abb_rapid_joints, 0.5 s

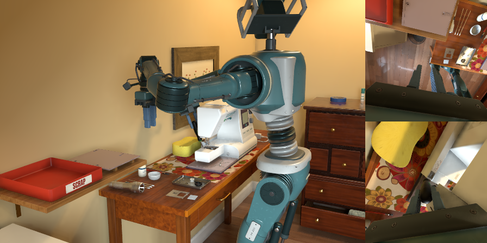R joints 89 35 -108 66 -82 91 -104, 512 -296 950, -29 -15 -95, -67 -67 31, 25. L joints 80 77 -67 123 95 -103 46, 357 328 1098, 0 0 -100, -1 -100 0, 23. Torso joints 471. Base. Camera -393 1389 1382, 49 -85 -21, -87 -50 -2
T_ROB_R: MoveAbsJ [89.1,35.3,-108.2,66.4,-82.0,91.2,-104.1], vmax, fine, tool0;
T_ROB_R: g_MoveTo 25.3;
T_ROB_L: MoveAbsJ [80.2,76.5,-66.8,122.8,95.4,-102.6,46.0], vmax, fine, tool0;
T_ROB_L: g_MoveTo 23.3;
Set_torso [470.8];
Set_base [0.0,0.0,0.0];

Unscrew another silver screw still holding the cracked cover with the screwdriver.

T_ROB_R: MoveAbsJ [91.1,35.0,-111.4,66.7,-79.6,90.1,-41.3], vmax, fine, tool0;
T_ROB_R: g_MoveTo 0.3;
T_ROB_L: MoveAbsJ [80.5,76.4,-66.6,122.6,95.7,-103.1,46.1], vmax, fine, tool0;
Set_torso [468.3];
